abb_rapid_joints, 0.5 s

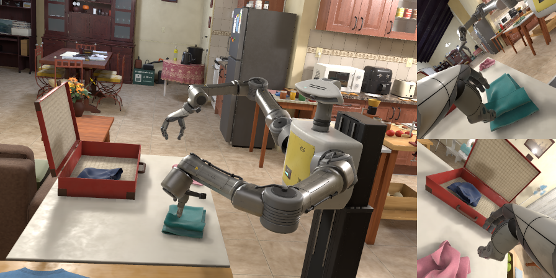R joints 58 110 -62 102 -84 47 -160, 536 -518 191, 0 0 -100, 99 -11 0, 44, tips 14 21 134, 25 81 135, 7 81 135, -11 81 131. L joints 72 57 -65 102 134 -55 -60, 576 69 113, -7 -31 -95, 23 92 -32, 54, tips 13 -16 134, 25 -86 135, 7 -85 135, -11 -86 132. Torso joints 605. Base. Camera 830 1331 762, -24 -93 -29, -97 21 11
T_ROB_R: MoveAbsJ [57.8,110.1,-62.1,102.5,-84.5,47.0,-160.1], vmax, fine, tool0;
T_ROB_R: g_MoveTo 43.6;
T_ROB_R: Set_thumb [13.7,21.0,133.9];
T_ROB_R: Set_index [25.0,80.9,135.3];
T_ROB_R: Set_middle [6.9,80.6,135.3];
T_ROB_R: Set_ring [-11.1,81.0,131.2];
T_ROB_L: MoveAbsJ [72.5,57.2,-65.1,102.2,133.6,-54.6,-59.8], vmax, fine, tool0;
T_ROB_L: g_MoveTo 53.5;
T_ROB_L: Set_thumb [12.9,-15.9,133.8];
T_ROB_L: Set_index [25.0,-85.8,135.1];
T_ROB_L: Set_middle [6.9,-85.5,135.0];
T_ROB_L: Set_ring [-11.4,-86.2,131.6];
Set_torso [604.8];
Set_base [0.0,0.0,0.0];

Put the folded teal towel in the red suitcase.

T_ROB_R: MoveAbsJ [57.8,110.1,-62.1,102.5,-84.4,47.0,-160.2], vmax, fine, tool0;
T_ROB_R: g_MoveTo 43.2;
T_ROB_R: Set_thumb [14.0,20.8,133.9];
T_ROB_R: Set_index [25.0,81.0,135.3];
T_ROB_R: Set_middle [6.8,80.0,135.2];
T_ROB_R: Set_ring [-11.1,81.6,131.2];
T_ROB_L: MoveAbsJ [73.9,57.2,-66.1,103.2,132.8,-54.0,-58.2], vmax, fine, tool0;
T_ROB_L: g_MoveTo 54.0;
T_ROB_L: Set_thumb [12.6,-16.4,133.8];
T_ROB_L: Set_index [25.0,-86.0,135.1];
T_ROB_L: Set_middle [6.8,-85.6,135.0];
T_ROB_L: Set_ring [-11.3,-85.8,131.7];
